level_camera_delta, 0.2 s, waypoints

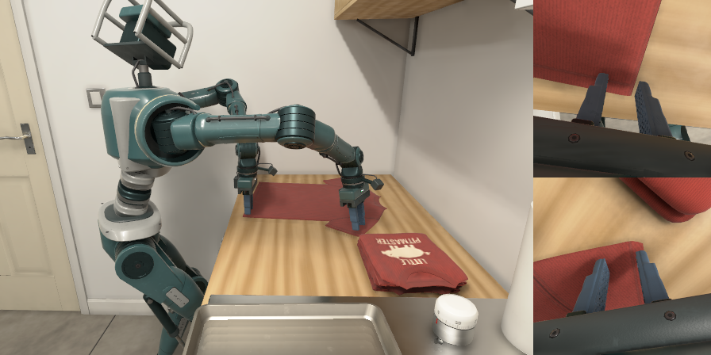R 275 468 941, 16 98 -11, -62 1 -78, 31. L -68 470 1074, 0 100 1, -14 1 -99, 31. Base. Camera 1329, 0 32 95, 100 1 0

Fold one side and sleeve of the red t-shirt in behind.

R500502500500500500500 L500502501500500500500 B500500500
